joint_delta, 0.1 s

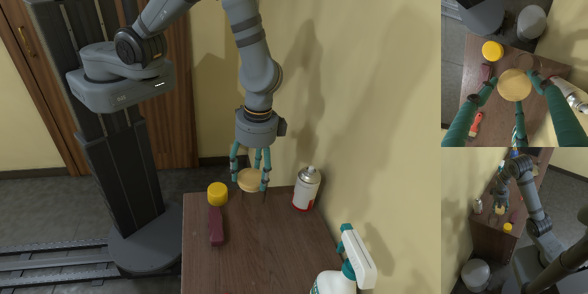R joints -15 -1 41 117 -7 26 -11, 533 134 143, 0 0 -100, -36 93 0, 77. Torso joints 869. Base. Camera 858 -286 667, -57 53 -62, 69 73 -1

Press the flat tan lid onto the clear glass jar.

R470491499505509497540488 B500500500
